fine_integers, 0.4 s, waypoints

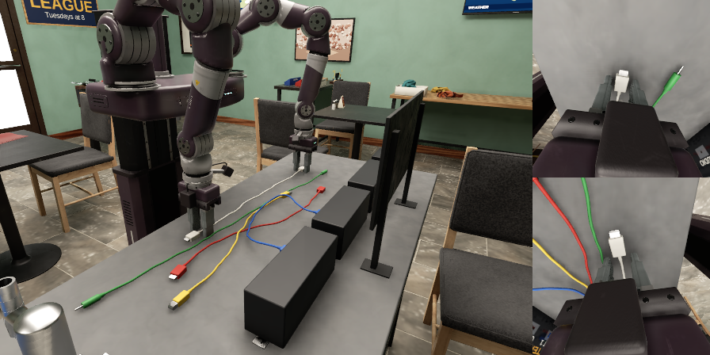R 261 -200 12, 0 0 -100, -100 5 0, 34. L 289 328 12, 0 0 -100, 100 -5 0, 34. Base. Camera 757 -720 439, -47 80 -38, 86 52 1
26130,-20040,1229,21637,-22770,-19,3399,28861,32758,1202,-22761,-21634,-38,3364,0,0,0

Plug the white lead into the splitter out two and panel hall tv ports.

26234,-21378,1229,21607,-22769,2,3399,28894,32774,751,-22783,-21637,-143,3401,57,4,7
